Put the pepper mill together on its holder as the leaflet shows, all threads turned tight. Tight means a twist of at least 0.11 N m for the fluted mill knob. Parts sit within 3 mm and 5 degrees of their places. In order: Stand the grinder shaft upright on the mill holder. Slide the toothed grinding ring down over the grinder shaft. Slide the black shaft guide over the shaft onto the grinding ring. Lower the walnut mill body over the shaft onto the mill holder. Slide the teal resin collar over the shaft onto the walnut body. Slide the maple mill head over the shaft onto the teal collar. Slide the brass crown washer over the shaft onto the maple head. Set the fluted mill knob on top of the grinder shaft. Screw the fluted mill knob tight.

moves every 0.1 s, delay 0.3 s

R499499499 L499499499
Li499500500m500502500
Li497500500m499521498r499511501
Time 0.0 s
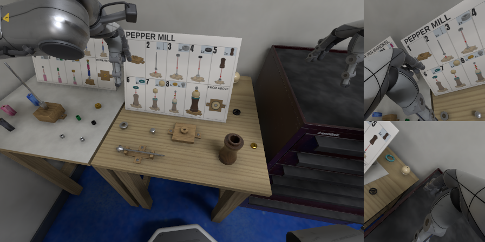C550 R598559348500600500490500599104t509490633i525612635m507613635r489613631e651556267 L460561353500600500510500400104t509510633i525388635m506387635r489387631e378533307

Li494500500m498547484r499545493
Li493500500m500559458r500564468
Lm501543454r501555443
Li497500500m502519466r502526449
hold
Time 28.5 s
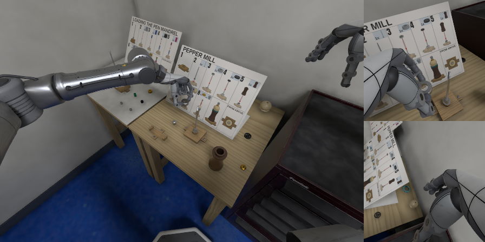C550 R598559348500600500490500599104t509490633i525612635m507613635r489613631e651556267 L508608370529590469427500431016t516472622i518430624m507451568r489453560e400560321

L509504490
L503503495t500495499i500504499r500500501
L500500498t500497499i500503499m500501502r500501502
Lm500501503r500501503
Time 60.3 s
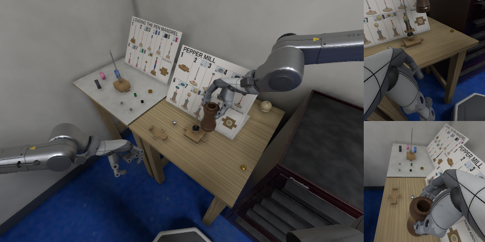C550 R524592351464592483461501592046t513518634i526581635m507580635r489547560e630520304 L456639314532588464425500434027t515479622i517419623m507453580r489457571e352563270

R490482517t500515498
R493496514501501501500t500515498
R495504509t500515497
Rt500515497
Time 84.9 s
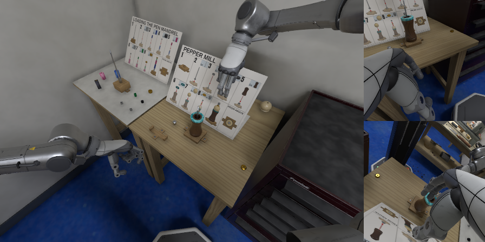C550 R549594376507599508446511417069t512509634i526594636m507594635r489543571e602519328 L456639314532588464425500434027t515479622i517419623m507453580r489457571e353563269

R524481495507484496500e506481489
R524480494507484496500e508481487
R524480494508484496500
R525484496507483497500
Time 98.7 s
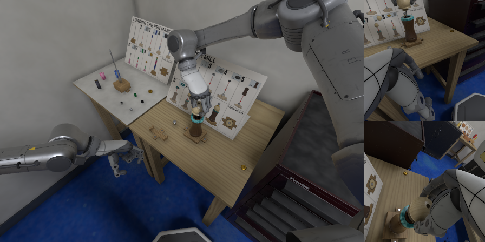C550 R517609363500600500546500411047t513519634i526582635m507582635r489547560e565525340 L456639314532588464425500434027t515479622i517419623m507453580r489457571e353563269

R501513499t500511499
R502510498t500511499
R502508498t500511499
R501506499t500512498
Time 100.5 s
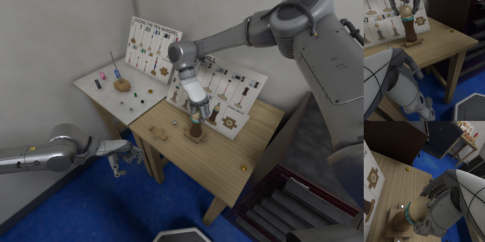C550 R517617363500600500546500411051t513517634i526585635m507584635r489547560e563530341 L456639314532588464425500434027t515479622i517419623m507453580r489457571e353563269

Rr500499506
Ri500501500
R501494499r500499502
R501484499r500500501
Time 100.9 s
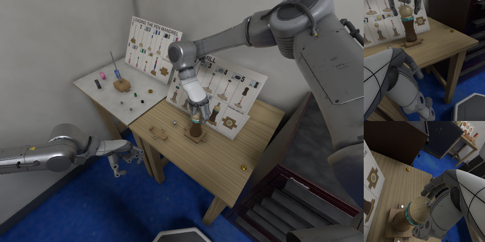C550 R517617363500600500546500411068t512509634i526593635m507594635r489544568e563530341 L456639314532588464425500434027t515479622i517419623m507453580r489457571e353563269

R501474499r500500501
R501468499
R501469498
R501474499
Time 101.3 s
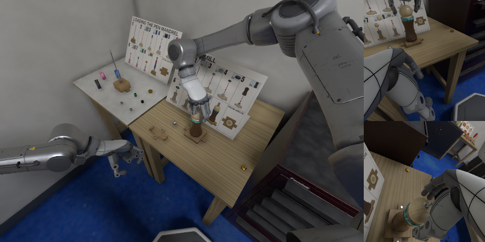C550 R517613363500600500546500411069t512508634i526593635m507594635r489543571e564526340 L456639314532588464425500434027t515479622i517419623m507453580r489457571e353563269

R501483499
R501492499
hold
hold
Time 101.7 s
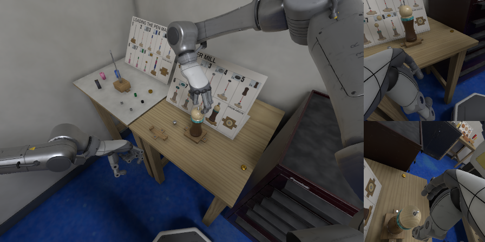C550 R517601363500600500546500411069t512508634i526593635m507594635r489544571e566520339 L456639314532588464425500434027t515479622i517419623m507453580r489457571e353563269

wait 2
Ri500501500m500499500
Rt499496501i498506501m499486496
Rt498489501i494512501m498463478
Rt497485499i493515499m499457458
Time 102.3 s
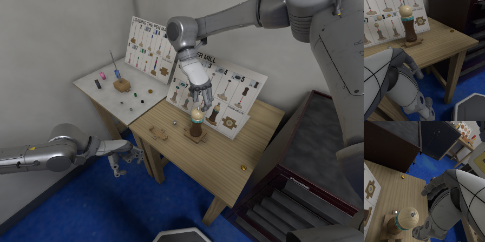C550 R517600363500600500546500411069t512508634i526594635m507594635r489544571e566520339 L456639314532588464425500434027t515479622i517419623m507453580r489457571e353563269

Rt498486498i493512498m501470455
Rt499492498m501488471
hold
Rm500499494
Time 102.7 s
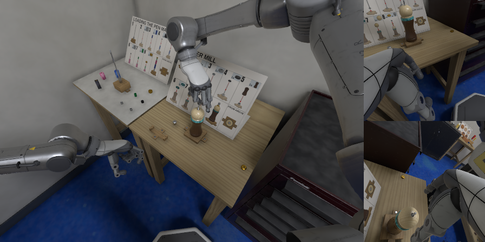C550 R517600363500600500546500411069t509494634i518610635m506549596r489544571e566520339 L456639314532588464425500434027t515479622i517419623m507453580r489457571e353563269

Rm500500495
R507502495501501500500t501506501i500497501
R516506487502503499500t502509501i500493501
R526510479502506497500t502512501i500490501
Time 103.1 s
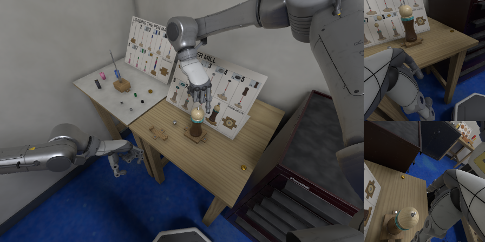C550 R517600363500600500546500411073t509490633i517612634m506546582r489544571e566520339 L456639314532588464425500434027t515479622i517419623m507453580r489457571e353563269

R532515473502508496500t502511500i500490500e528496494
R535519470502509496500t502510498i500490500
R534522469502509496500t502510494i499490497
R532526470501509495500t503510491i500489493
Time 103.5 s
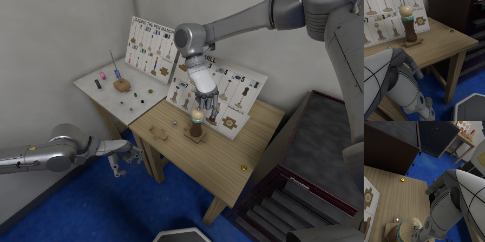C550 R527605355504600503539502408055t511503634i517602636m506547580r489544571e576518337 L456639314532588464425500434027t515479622i517419623m507453580r489457571e353563269

R529529470500508495500t503510490i500490490
R527530470500508495500t502510493i500490491
R527530470499508495500t502510497i501491495
R529529470499508495500t500503501i500500501e514514498
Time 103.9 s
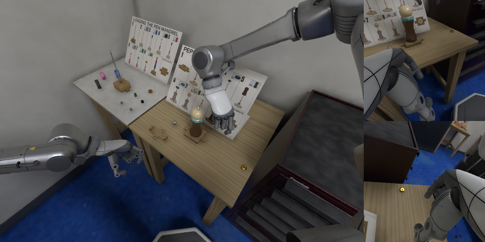C550 R540616342512599505527502404034t514516625i516587629m506547580r489544571e587520335 L456639314532588464425500434027t515479622i517419623m507453580r489457571e353563269

R530528470500508495500t499498503i500498499m500500498r500500499e514512497
R528528472501507496500t498492503i500497499m500501500r500500501
R524529476500507497500t500497498i500498498e519523496
R518528482500505497500t500502497i500498500m500500501r500500501e517529497
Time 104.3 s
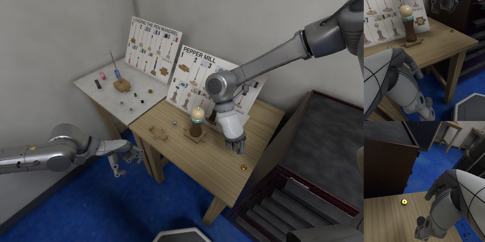C550 R553630329521598503515500401026t515522624i517582625m506547580r489544571e594525333 L456639314532588464425500434027t515479622i517419623m507453580r489457571e353563269

R511525490500503498500i500497500e507525500
R505517495t501504499e500513502
R501507498t500504500e497507502
Rt501504500
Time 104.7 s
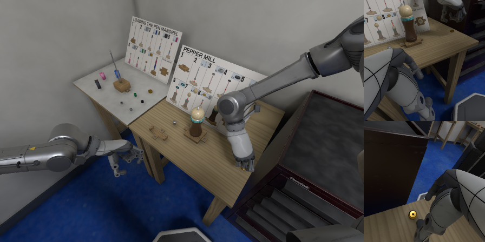C550 R561642321525597502507500400026t515521622i517578624m506547580r489544572e600535332 L456639314532588464425500434027t515479622i517419623m507453580r489457571e352563270

R500499499t500501500i500498500r500500499
R501499499t500504499i501495498m500500498r500500498
Rt500501500i500499500m501500500r500500499
Ri500502500
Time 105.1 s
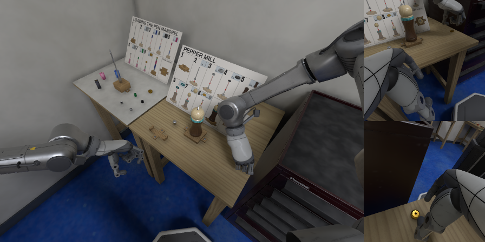C550 R561644321525597502507500400020t515525622i517576624m506547580r489544572e600537332 L456639314532588464425500434027t515479622i517419623m507453580r489457571e353563270

R501504499m500500501r500500501
R503511499
R504515500
R504514500
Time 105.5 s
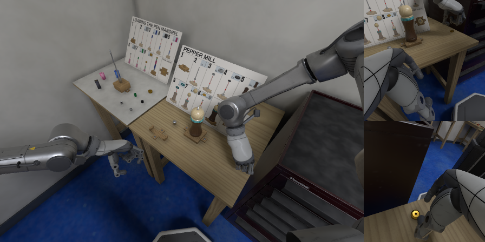C550 R561645321525597502507500400019t516526622i517576623m507547580r489544571e600537332 L456639314532588464425500434027t515479622i517419623m507453580r489457571e353563270

R504512499
R503509499
R502505499
hold
